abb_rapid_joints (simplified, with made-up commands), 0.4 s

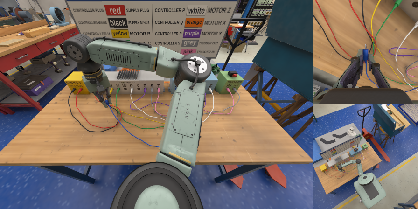R joints 25 111 -75 107 113 -96 53, 601 246 114, 2 2 -100, 56 -83 0, 12. Torso joints 587. Base. Head 0 46. Camera 236 0 477, 69 0 -72, 0 -100 0
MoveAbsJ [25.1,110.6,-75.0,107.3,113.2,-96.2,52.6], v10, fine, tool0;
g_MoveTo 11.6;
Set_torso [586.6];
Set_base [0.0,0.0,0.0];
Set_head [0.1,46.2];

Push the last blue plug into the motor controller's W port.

MoveAbsJ [24.3,111.1,-80.0,95.9,110.7,-96.1,58.2], v200, fine, tool0;
g_MoveTo 0.0;
Set_head [0.3,46.2];
